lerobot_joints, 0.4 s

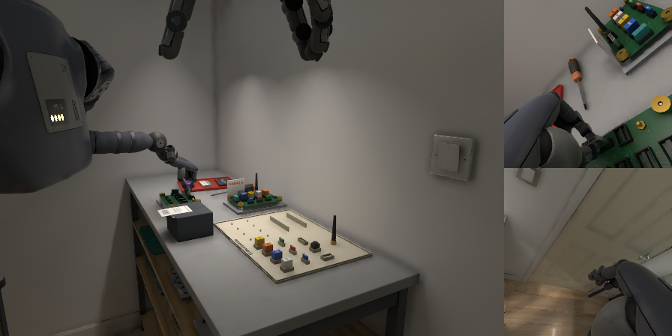R joints 118 73 -77 131 91 -95 58, 400 -270 453, 0 0 -100, 100 0 0, 96, tips 15 -12 123, 21 106 124, 4 106 125, -13 107 122, -28 104 102. L joints -48 38 53 93 56 -44 -11, 227 704 58, -2 16 -99, -88 -46 -6, 0, tips 16 -39 123, 17 -54 125, 6 -45 63, -11 -43 56, -22 -42 51. Torso joints 819. Base. Camera 390 -574 414, 6 97 -21, 100 -6 0
{"right_j1.pos": 118.3, "right_j2.pos": 73.4, "right_j3.pos": -77.0, "right_j4.pos": 131.4, "right_j5.pos": 91.2, "right_j6.pos": -95.1, "right_j7.pos": 57.9, "right_grip.pos": 100, "right_thumb_x.pos": 15.0, "right_thumb_y.pos": -12.0, "right_thumb_z.pos": 123.1, "right_index_x.pos": 21.1, "right_index_y.pos": 105.6, "right_index_z.pos": 124.2, "right_middle_x.pos": 4.0, "right_middle_y.pos": 106.3, "right_middle_z.pos": 125.3, "right_ring_x.pos": -12.5, "right_ring_y.pos": 106.7, "right_ring_z.pos": 121.6, "right_little_x.pos": -28.1, "right_little_y.pos": 104.4, "right_little_z.pos": 102.2, "left_j1.pos": -47.9, "left_j2.pos": 38.3, "left_j3.pos": 53.1, "left_j4.pos": 93.1, "left_j5.pos": 56.4, "left_j6.pos": -44.0, "left_j7.pos": -10.8, "left_grip.pos": 0, "left_thumb_x.pos": 15.6, "left_thumb_y.pos": -38.9, "left_thumb_z.pos": 123.3, "left_index_x.pos": 16.8, "left_index_y.pos": -54.0, "left_index_z.pos": 125.5, "left_middle_x.pos": 6.3, "left_middle_y.pos": -44.7, "left_middle_z.pos": 62.9, "left_ring_x.pos": -10.5, "left_ring_y.pos": -42.7, "left_ring_z.pos": 55.8, "left_little_x.pos": -22.1, "left_little_y.pos": -41.6, "left_little_z.pos": 50.7, "t1.pos": 819.3, "forward.pos": 0.0, "left.pos": 0.0, "turn_left.pos": 0.0}

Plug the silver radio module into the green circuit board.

{"right_j1.pos": 118.4, "right_j2.pos": 73.0, "right_j3.pos": -77.0, "right_j4.pos": 131.4, "right_j5.pos": 91.2, "right_j6.pos": -95.3, "right_j7.pos": 58.2, "right_grip.pos": 100, "right_thumb_x.pos": 14.9, "right_thumb_y.pos": -12.0, "right_thumb_z.pos": 123.1, "right_index_x.pos": 21.1, "right_index_y.pos": 105.6, "right_index_z.pos": 124.3, "right_middle_x.pos": 3.9, "right_middle_y.pos": 106.3, "right_middle_z.pos": 125.3, "right_ring_x.pos": -12.6, "right_ring_y.pos": 106.7, "right_ring_z.pos": 121.6, "right_little_x.pos": -28.2, "right_little_y.pos": 104.3, "right_little_z.pos": 102.2, "left_j1.pos": -47.6, "left_j2.pos": 36.1, "left_j3.pos": 52.7, "left_j4.pos": 92.6, "left_j5.pos": 57.6, "left_j6.pos": -40.3, "left_j7.pos": -13.5, "left_grip.pos": 0, "left_thumb_x.pos": 22.6, "left_thumb_y.pos": -74.9, "left_thumb_z.pos": 103.3, "left_index_x.pos": 24.8, "left_index_y.pos": -17.0, "left_index_z.pos": 102.5, "left_middle_x.pos": 6.2, "left_middle_y.pos": -44.2, "left_middle_z.pos": 62.9, "left_ring_x.pos": -10.7, "left_ring_y.pos": -42.9, "left_ring_z.pos": 55.5, "left_little_x.pos": -21.4, "left_little_y.pos": -40.8, "left_little_z.pos": 51.4, "t1.pos": 819.1, "forward.pos": 0.0, "left.pos": 0.0, "turn_left.pos": 0.0}
